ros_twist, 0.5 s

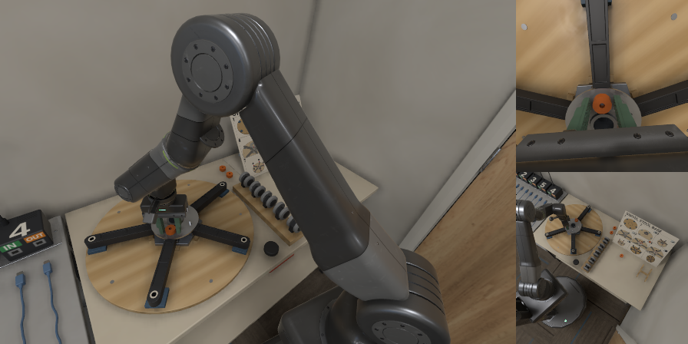R 510 307 64, 0 0 -100, 35 93 0, 37. Base. Camera 14 311 641, 69 -39 -61, -43 -90 9

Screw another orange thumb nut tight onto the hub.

twist: {linear: {x: 0.000, y: 0.000, z: 0.000}, angular: {x: 0.00, y: 0.00, z: 0.88}}
gripper: {position: 0.015}
cmd_vel: {linear: {x: 0.000, y: 0.000}, angular: {z: 0.000}}
